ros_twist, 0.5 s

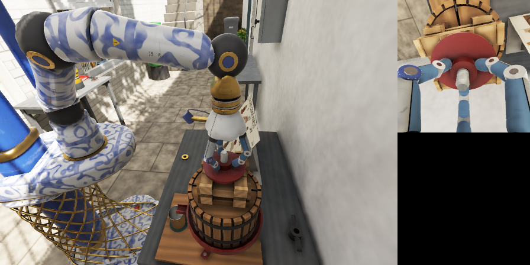R 532 -298 369, -1 -2 -100, 87 50 -1, 40, tips 0 -29 146, 25 14 145, -22 13 145. Base. Camera 429 -616 701, 11 80 -58, 98 -18 -8

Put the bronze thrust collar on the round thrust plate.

twist: {linear: {x: -0.008, y: 0.049, z: 0.098}, angular: {x: 0.00, y: 0.00, z: 0.00}}
gripper: {position: 0.050}
thumb: {thumb_x: 0.000, thumb_y: -0.008, thumb_z: 0.000}
index: {index_x: 0.008, index_y: 0.005, index_z: 0.002}
middle: {middle_x: -0.012, middle_y: 0.006, middle_z: 0.002}
cmd_vel: {linear: {x: 0.000, y: 0.000}, angular: {z: 0.000}}
